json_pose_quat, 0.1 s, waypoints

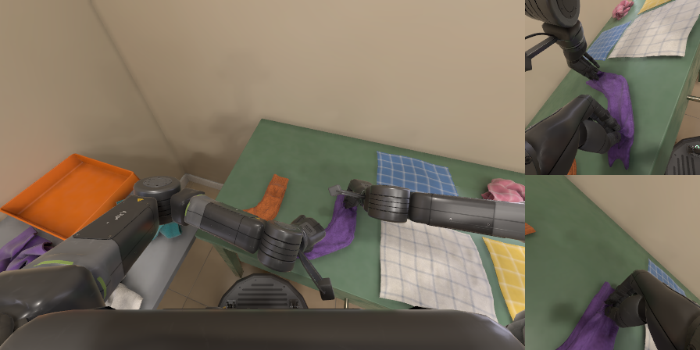R 361 -280 880, 0 0 -100, 96 -29 0, 0, tips 14 39 125, 19 53 126, 4 50 125, -13 48 122, -28 50 109. L 226 -125 881, 0 0 -100, -62 78 0, 0, tips 15 -38 125, 21 -52 126, 4 -51 124, -13 -48 122, -28 -50 109. Base. Head 0 52. Camera 74 -3 1414, 60 0 -80, 0 -100 0
{"right": {"position": [0.361, -0.280, 0.880], "rotation": [0.001, 0.803, 0.596, -0.001], "gripper": 0.000, "thumb": [0.014, 0.039, 0.125], "index": [0.019, 0.053, 0.126], "middle": [0.004, 0.050, 0.125], "ring": [-0.013, 0.048, 0.122], "little": [-0.028, 0.050, 0.109]}, "left": {"position": [0.226, -0.125, 0.881], "rotation": [0.000, -0.329, 0.944, 0.000], "gripper": 0.000, "thumb": [0.015, -0.038, 0.125], "index": [0.021, -0.052, 0.126], "middle": [0.004, -0.051, 0.124], "ring": [-0.013, -0.048, 0.122], "little": [-0.028, -0.050, 0.109]}, "base": [0.000, 0.000, 0.000], "head": [-0.001, 0.907]}

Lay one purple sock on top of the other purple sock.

{"right": {"position": [0.365, -0.282, 0.880], "gripper": 0.036, "thumb": [0.015, 0.019, 0.124], "index": [0.021, 0.073, 0.126], "middle": [0.004, 0.072, 0.125], "ring": [-0.013, 0.069, 0.122], "little": [-0.029, 0.071, 0.110]}, "left": {"position": [0.224, -0.121, 0.881], "rotation": [0.000, -0.325, 0.946, 0.001], "gripper": 0.037, "thumb": [0.015, -0.019, 0.124], "index": [0.021, -0.074, 0.125], "middle": [0.004, -0.073, 0.125], "ring": [-0.013, -0.070, 0.122], "little": [-0.028, -0.072, 0.110]}, "base": [0.000, 0.000, 0.001], "head": [-0.004, 0.906]}
